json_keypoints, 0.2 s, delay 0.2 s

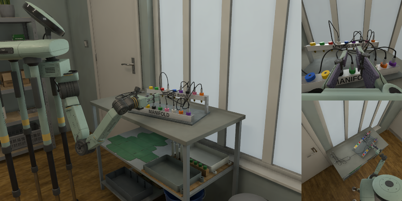R 745 -79 935, 78 63 1, 63 -78 -1, 24. Base. Camera 677 -1476 1313, 3 96 -27, 100 -4 -4
{"arm": {"points": [651.6, -154.0, 934.4, 731.1, -61.4, 935.6, 758.9, -95.8, 935.2]}, "base": [0.0, 0.0, 0.000]}

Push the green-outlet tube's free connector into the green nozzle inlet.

{"arm": {"points": [632.9, -95.1, 1043.6, 710.4, -5.4, 1014.8, 733.4, -40.6, 1001.0]}, "base": [-0.1, 0.0, 0.000]}
